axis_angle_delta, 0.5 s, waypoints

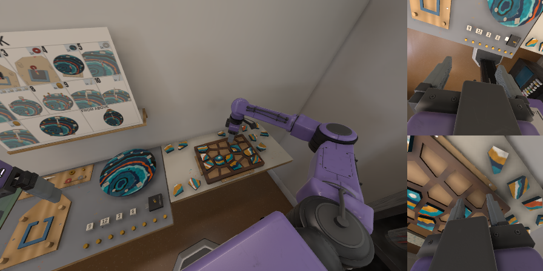R 531 -405 64, 4 2 -100, 71 -71 2, 47. L 372 275 312, 0 0 -100, 0 -100 0, 94. Base. Camera 122 -35 631, 62 -30 -72, -43 -90 0

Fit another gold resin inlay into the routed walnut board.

right position: 8.1 0.7 0.0; rotation: 0.12 -0.11 -0.99 28.3
left position: 0.0 0.1 -0.1; rotation: -0.24 0.97 0.10 0.1
base: 0.0 0.0 0.0
